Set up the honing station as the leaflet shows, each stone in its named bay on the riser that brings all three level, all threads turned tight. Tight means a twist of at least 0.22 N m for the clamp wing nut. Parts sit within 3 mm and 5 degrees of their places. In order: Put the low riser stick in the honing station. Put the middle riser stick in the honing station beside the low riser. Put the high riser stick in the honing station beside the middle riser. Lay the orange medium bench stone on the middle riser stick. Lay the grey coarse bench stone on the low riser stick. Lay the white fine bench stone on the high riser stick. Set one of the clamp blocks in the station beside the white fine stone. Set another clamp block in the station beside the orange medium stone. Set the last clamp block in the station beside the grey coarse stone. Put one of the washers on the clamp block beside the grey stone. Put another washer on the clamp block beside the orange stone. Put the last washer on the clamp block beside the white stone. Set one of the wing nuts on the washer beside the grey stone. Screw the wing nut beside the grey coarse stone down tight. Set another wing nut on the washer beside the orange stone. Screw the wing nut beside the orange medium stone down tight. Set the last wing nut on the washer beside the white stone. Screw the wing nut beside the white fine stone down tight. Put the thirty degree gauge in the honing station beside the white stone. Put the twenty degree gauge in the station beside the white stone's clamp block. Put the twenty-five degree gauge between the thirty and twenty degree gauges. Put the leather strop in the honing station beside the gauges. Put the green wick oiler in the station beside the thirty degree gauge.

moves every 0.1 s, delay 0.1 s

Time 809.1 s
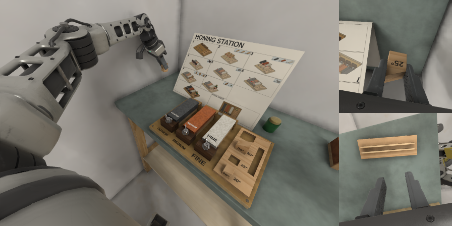C543 R601567253500600500432500427032e623521185 L495568410539588526444500583027e444522330 E529543

R501500498500501500500 L503499500
hold
hold
hold
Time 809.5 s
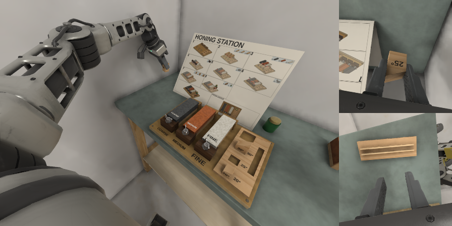C543 R601567252500600500431500428032e623522184 L497567410539588526445500583027e445522330 E529543

L505500490
L510501479500499500500
L515501465500498500500
L520501455500497500500
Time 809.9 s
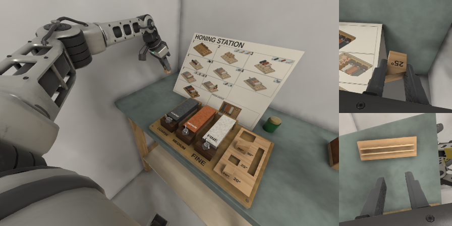C543 R601567252500600500431500428032e623522184 L500568404539588527444500583027e440521330 E529543

L524502448499497500500
L527502443499497500500
L527502441499497500500
L527502441499497500500
